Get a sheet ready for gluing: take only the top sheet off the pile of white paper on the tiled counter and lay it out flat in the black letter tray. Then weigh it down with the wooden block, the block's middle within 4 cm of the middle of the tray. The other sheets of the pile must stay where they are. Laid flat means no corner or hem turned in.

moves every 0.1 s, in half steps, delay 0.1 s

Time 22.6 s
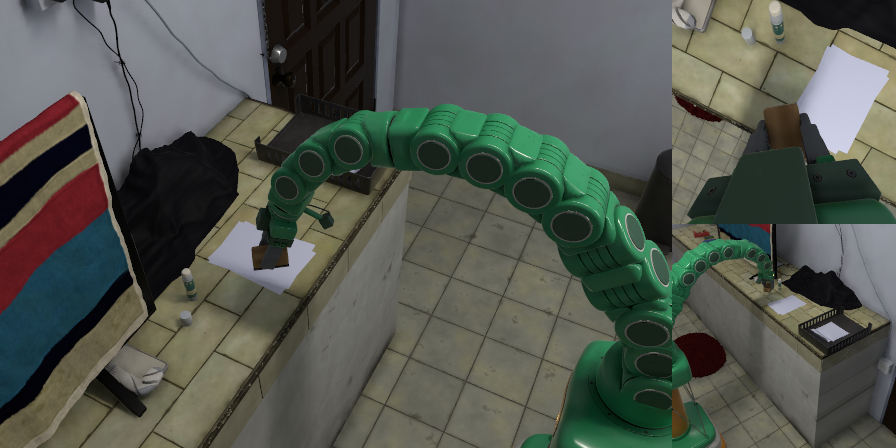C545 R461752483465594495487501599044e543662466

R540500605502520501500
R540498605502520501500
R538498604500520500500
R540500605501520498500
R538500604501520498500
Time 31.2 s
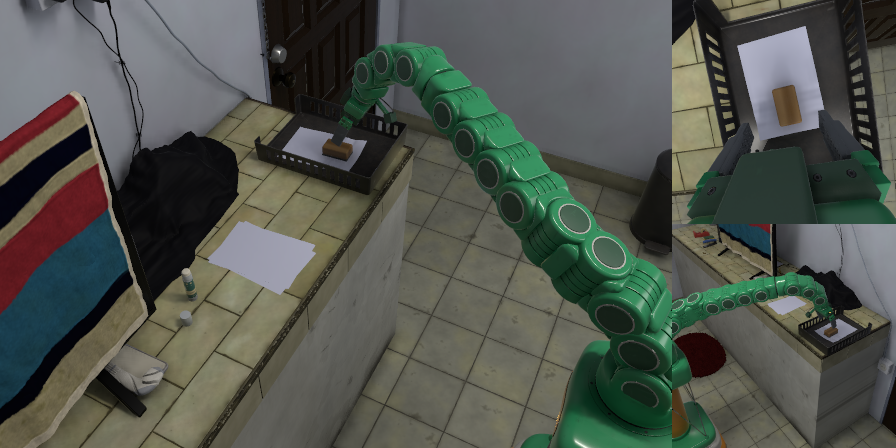C545 R500757594465592517544501590094e560695527

R527456458e528432463
R525460457
R521468463
R515478472
R508488486501500498500
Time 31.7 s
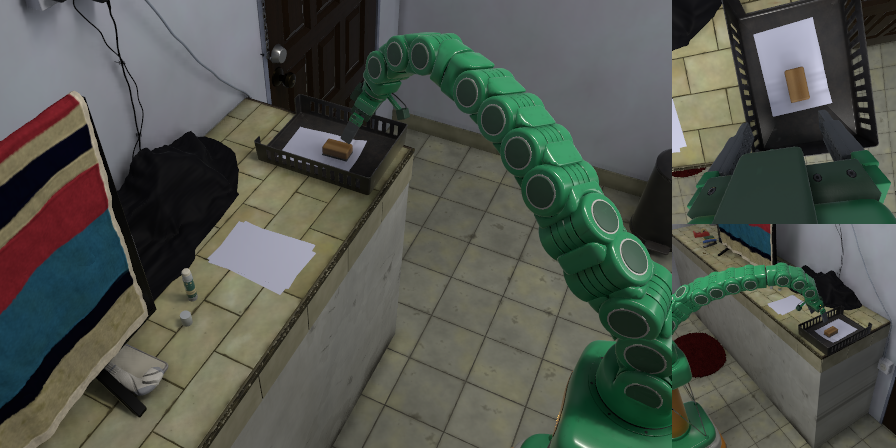C545 R507747583465592517544500590094e570675517

hold
hold
hold
hold
hold
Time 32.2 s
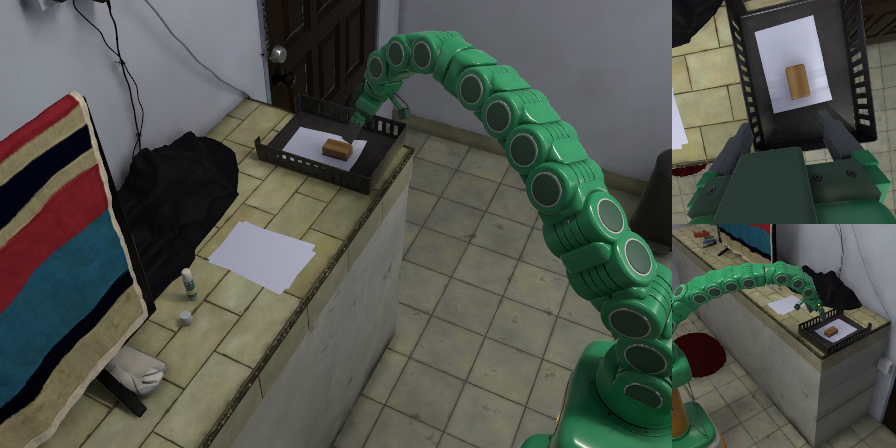C545 R508746582466592517544500590094e570674517

hold
hold
hold
hold
hold
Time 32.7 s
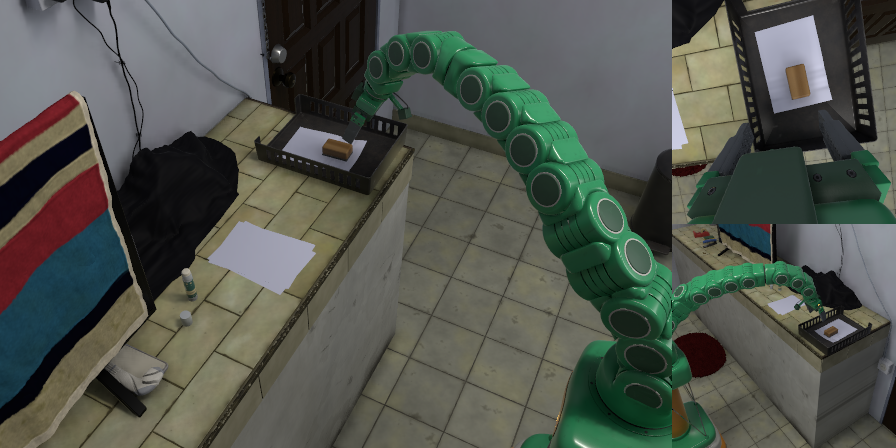C545 R508746582466592517544500590094e570674517

done
